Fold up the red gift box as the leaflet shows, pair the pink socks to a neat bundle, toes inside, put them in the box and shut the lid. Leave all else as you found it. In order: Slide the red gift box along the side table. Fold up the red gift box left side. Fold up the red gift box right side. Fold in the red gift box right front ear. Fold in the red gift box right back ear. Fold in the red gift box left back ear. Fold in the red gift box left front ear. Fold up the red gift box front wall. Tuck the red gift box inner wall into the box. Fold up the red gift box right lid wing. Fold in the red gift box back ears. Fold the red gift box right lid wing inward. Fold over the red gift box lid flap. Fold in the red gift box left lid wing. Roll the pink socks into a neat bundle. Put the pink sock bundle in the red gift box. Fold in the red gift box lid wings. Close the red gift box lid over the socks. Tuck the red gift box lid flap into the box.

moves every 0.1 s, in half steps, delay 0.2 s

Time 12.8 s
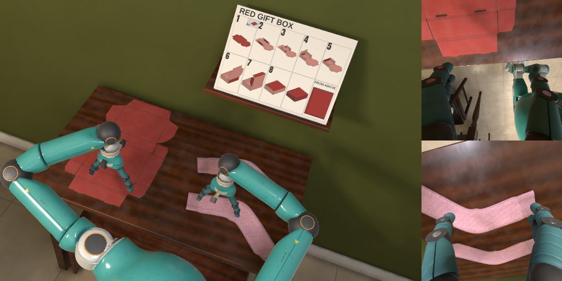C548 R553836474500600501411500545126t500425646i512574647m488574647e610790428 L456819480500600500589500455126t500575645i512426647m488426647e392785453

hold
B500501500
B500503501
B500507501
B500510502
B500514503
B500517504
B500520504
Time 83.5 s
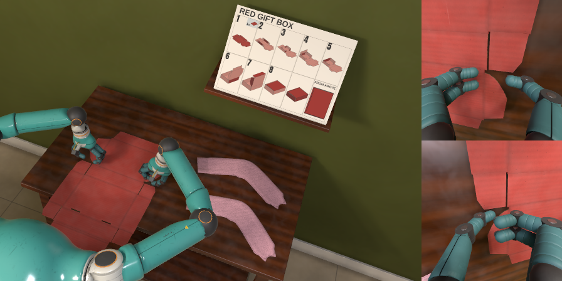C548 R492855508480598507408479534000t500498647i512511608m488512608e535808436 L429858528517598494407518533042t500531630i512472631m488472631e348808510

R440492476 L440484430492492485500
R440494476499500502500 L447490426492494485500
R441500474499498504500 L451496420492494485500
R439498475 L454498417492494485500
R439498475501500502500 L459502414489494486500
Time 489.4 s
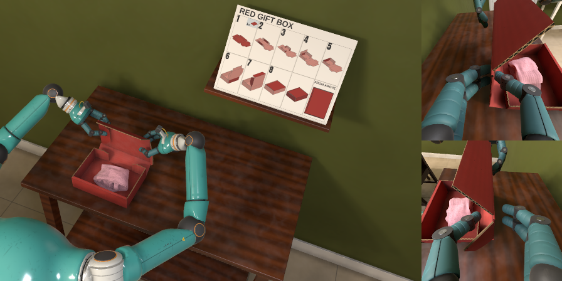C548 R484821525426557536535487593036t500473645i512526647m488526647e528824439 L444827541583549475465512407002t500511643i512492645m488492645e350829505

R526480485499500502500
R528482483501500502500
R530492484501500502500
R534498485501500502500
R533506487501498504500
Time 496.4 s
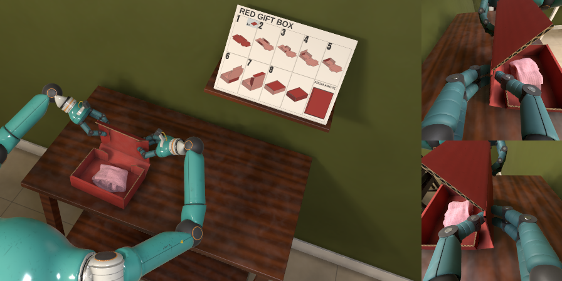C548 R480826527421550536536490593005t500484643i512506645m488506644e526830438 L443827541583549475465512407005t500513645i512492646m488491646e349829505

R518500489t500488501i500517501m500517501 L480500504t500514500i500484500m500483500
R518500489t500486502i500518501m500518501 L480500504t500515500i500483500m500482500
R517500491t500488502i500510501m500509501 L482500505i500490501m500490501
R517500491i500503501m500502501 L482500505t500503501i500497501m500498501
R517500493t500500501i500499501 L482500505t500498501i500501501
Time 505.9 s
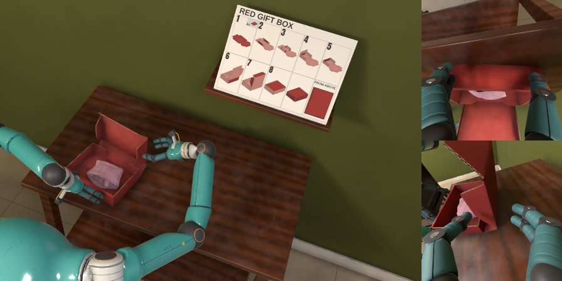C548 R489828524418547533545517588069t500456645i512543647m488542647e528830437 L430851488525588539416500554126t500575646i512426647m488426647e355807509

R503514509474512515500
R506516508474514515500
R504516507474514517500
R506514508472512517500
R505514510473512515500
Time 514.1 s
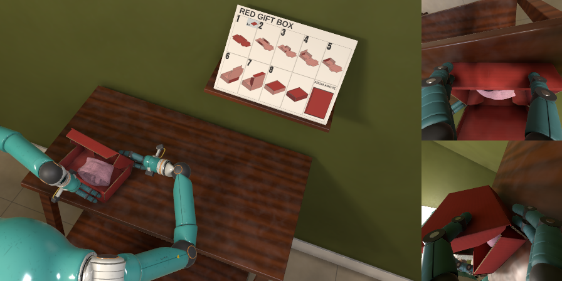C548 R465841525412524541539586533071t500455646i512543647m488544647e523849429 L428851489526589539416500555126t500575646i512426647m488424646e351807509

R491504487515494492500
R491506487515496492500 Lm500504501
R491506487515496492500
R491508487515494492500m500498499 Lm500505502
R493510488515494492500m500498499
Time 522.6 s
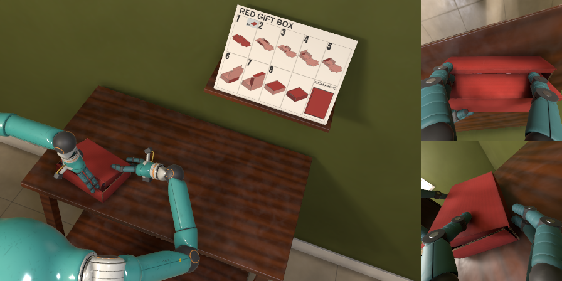C548 R462845518416536540554550568071t500455645i512543647m488543647e526849425 L426843496510598514420500560126t500575646i512426647m488426646e348793508

R496504499508496494500 L494498492
R497506497506496494500t500501500 L493496489m500501500
R497508497506498494500 L494494492
R499508498506498495500t500501499 L494494494
R498508499504498495500 L494492494
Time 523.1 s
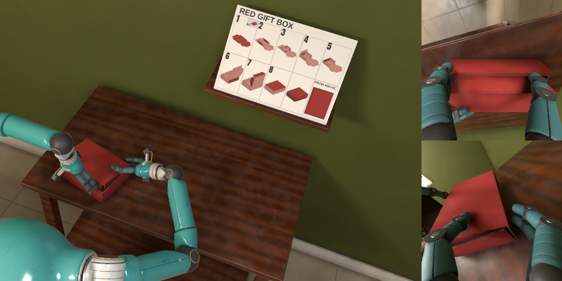C548 R461846517416538539554545571070t500455646i512543647m488543647e525849425 L425842493510598514419500559126t500576646i512426647m488426646e347793508

R498506499 L494490494
R500506500503498497500 L495492496
R501506498504498495500 L494492498
R498506499 L494492498
R500504500 L494490498
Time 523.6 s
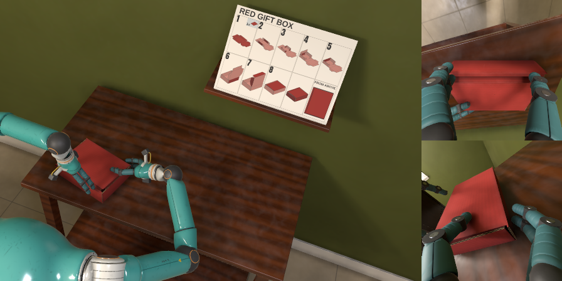C548 R461847517417540539554541573070t500456645i512543647m488543647e525849425 L423840492510598514419500559126t500576646i512426647m488427646e346792507

R500504500 L494492498
L496496499
hold
hold
R500498500
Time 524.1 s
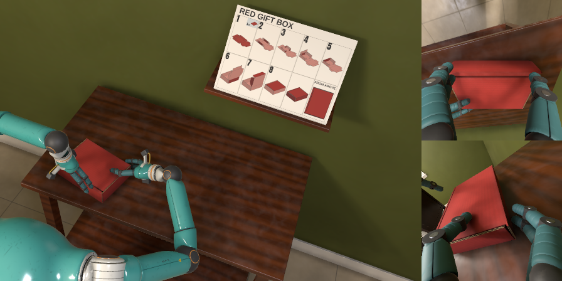C548 R461848517417540539555540574070t500456645i512543647m488543647e526849425 L422838492510598514419500559126t500576646i512426647m488427646e345791507

hold
R502494501
R502492501t500501501
R504492501
R504494501
R502496501t500499500
hold
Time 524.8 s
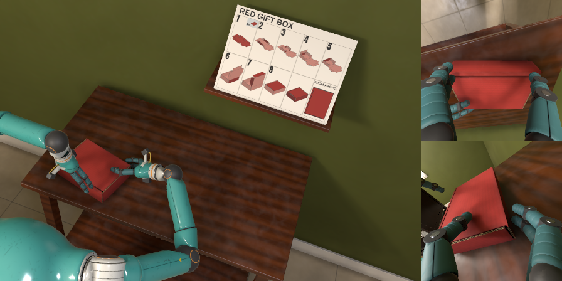C548 R461847517417540539555540574069t500457646i512543647m488543647e526849425 L422838492510598514419500559126t500576646i512426647m488427646e345791507

hold
R506492500t500491500i500508500m500508500 L492490500
R514482496t500483500i500517500m500517500 L484480499
R523472492t500476500i500524500m500524500 L475470499
R528466490t500479500i500521500m500521500 L469466499
R531464488t500486500i500513500m500514500 L463464504502500499500
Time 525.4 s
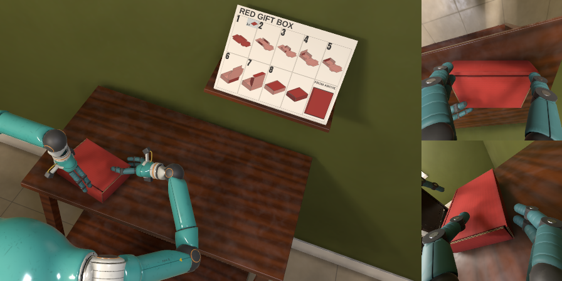C548 R463845517417540539555540574084t500448646i512550647m488550647e527847425 L420836492510598514419500559126t500576646i512426647m488427646e343790507

R529464486t500493499i500509499m500509499 L458466508506500495500
R529464486t500495499 L457468510507500496500
R530464484t500498500 L457470510507500496500e446480477
R530464484t500499500i500501500 L457472512507500496500
R529466481 L455474511507500496500
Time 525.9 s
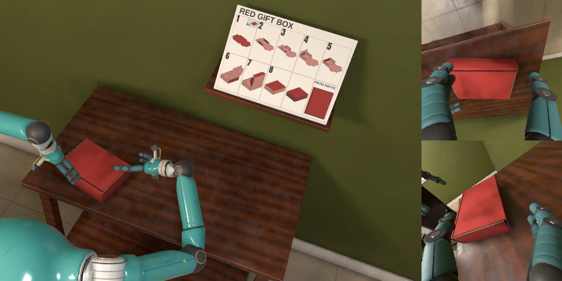C548 R471834513417540539555540574126t500425646i512574646m488574647e532841422 L409826493513597518420500559126t500576646i512426647m488427646e329784502

R529468481 L454476513507500496500
R531466480 L454476515507500496500
R529466480 L455480518507500496500
R529466480 L453484517507500496500
R528468477 L452486519505500497500
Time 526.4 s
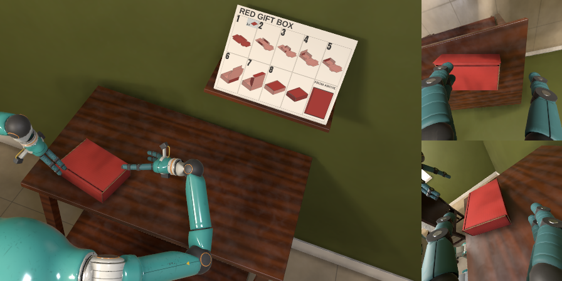C548 R479826508418540539555540574126t500425646i512574646m488574647e535837419 L398820497517595525420499559126t500576646i512426647m488427646e316782495

R526470476 L454486520505500497500
R523476480 L461490518505500497500
R515482484 L471494512
R509492492 L486498506502500499500
hold
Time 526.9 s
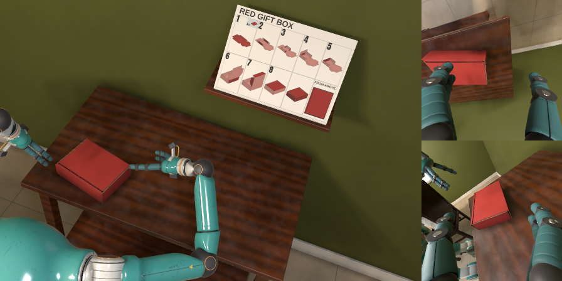C548 R486817502418540539555540574126t500425646i512574646m488574647e539833415 L387816502521593530420499559126t500576646i512426647m488427646e302781484

hold
hold
hold
hold
hold
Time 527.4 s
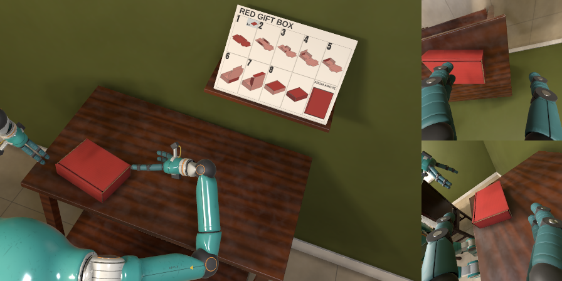C548 R487816501417541539555540574126t500425646i512574646m488574647e539832414 L385816503521593531420499559126t500576646i512426647m488427646e300781482

hold
hold
hold
hold
hold
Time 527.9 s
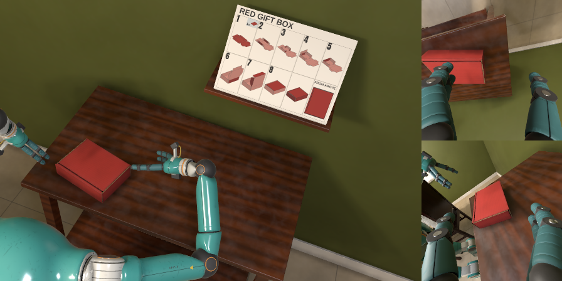C548 R487816501417541539555540574126t500425646i512574646m488574647e539832414 L385816503521593531420499559126t500576646i512426647m488427646e300781482

hold
hold
hold
hold
hold
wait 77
done
